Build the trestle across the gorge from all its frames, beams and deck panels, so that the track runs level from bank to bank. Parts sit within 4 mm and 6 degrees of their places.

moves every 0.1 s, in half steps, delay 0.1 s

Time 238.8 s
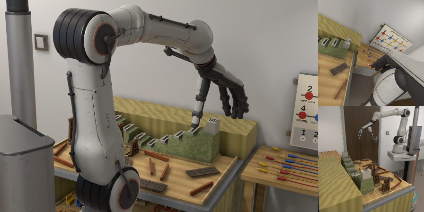C518 R547614570500600499574500567136t521485675i530648677m506649678r482650673l460647646e467537461

hold
R499500498 B500504504
B498515516
B496530531
R495498503 B494543544
B493552555
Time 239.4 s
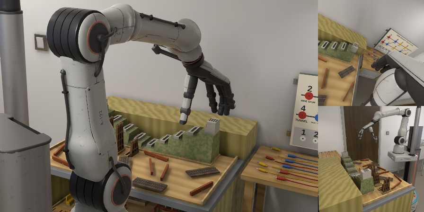C518 R534614581499600500570501572136t521485675i530648677m506649678r482650673l460647646e462537465

B492557561
B492557561
B492554557
B493547551
B494538541
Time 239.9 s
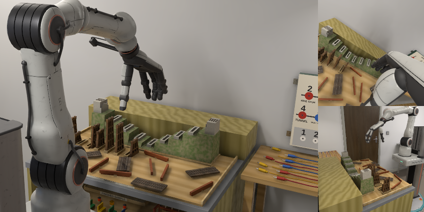C518 R482614612500600499552501585136t521485675i530648677m506649678r482650673l460647646e438537483

B497524526
B499510511
hold
hold
hold
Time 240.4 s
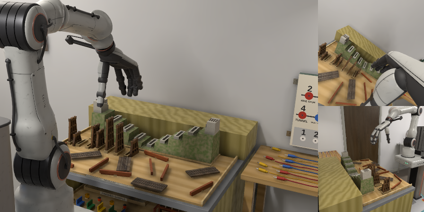C518 R466614618501600499546500589136t521484675i530648677m506649678r482650673l460647646e427537487

hold
hold
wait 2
R502502498
R500514498e500516500
R500530498e500532500
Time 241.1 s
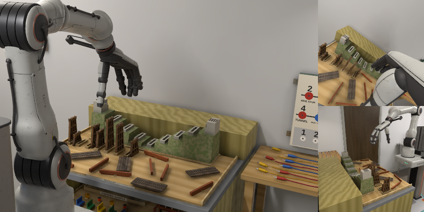C518 R466615618500600499546500589136t521484675i530648677m506649678r482650673l460647646e427537487

R500544500e500540500
R502552500e500540502
R502548498e500540500
R502538498e500540500
R500532500e500540498
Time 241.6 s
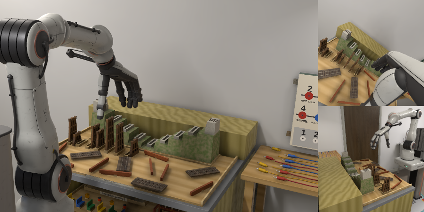C518 R466627618500600499546501589136t521484675i530648677m506649678r482650673l460647646e427547488

R500538500e500540500
R500538498e500540500
R502538498e500540500
R502530498e500540498
R500518500e500532498
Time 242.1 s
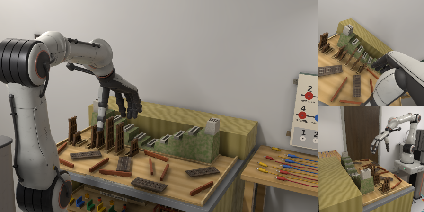C518 R466637618500600499546501589136t521484675i530648677m506649678r482650673l460647646e427558488

hold
hold
R502500498
hold
hold
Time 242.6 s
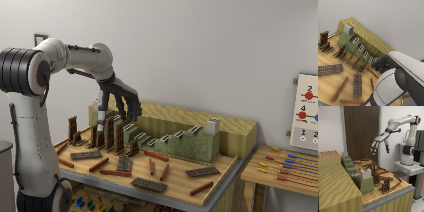C518 R466639618500600499546500589136t521484675i530648677m506649678r482650673l460647646e427562487

Rm500498500
Ri497500500m500479499r500489502l500498501
Ri494500500m500443482r500447494l502472509
Ri493500499m502424449r502413457l508428497
Ri495500499m503442434r504428428l510414458
Rm503474451r502468433l506445433
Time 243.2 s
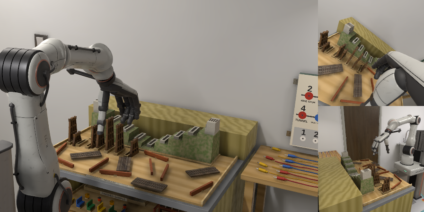C518 R466639618500600499546501589112t521484675i524648677m506588656r483589662l463610655e427562487

Rr501495466l502483450
Rm500499494l500502478
Rm500500498r501500497l501501494
Rl501501496
hold
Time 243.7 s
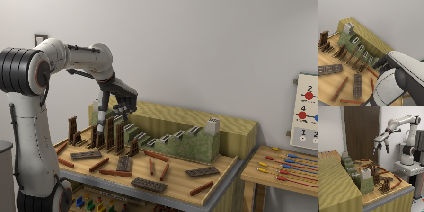C518 R466639618500600499546500589100t521484675i522648676m509562606r486557595l469555587e427562487

Rt500501500i500495501
R498500504t500506501i500486502
R497500512t500511501i500482502
R497502527t500515501i500485501
R495502541t500513500i500487500
R491504556500498500500t500512500i500488500
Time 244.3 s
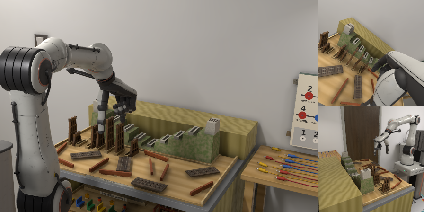C518 R465640621500600499546501589078t522496677i522629678m509562606r486557594l470555585e428561490

R490504564t500513500i500488500
R490504566502498500500t500513500i500488500
R490504566t500512500i500488500
R488502564502498502500t500511500i500495500
R489502560t500510500i500495500
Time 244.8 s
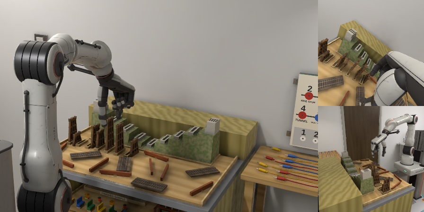C518 R462641638501600499545501589048t522516677i522609678m509562606r486557594l470555585e432561506

R491502556t500499500i500498500
R490504554504498500500t500507499i500488498m500500498r499500498l500500498
R492504549t499502500i499499500m500500499r499500500l500500499
R493504545t499505500m500500501
R495504541m500500501r500500501
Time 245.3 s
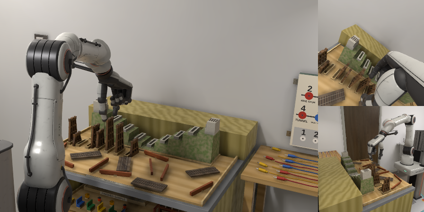C518 R459643654500600499544501590033t521526676i522600677m509562604r486557593l470555584e434562521

R494504533t500502500
R495504525502498500500
R498504518
R500504514
R499504510
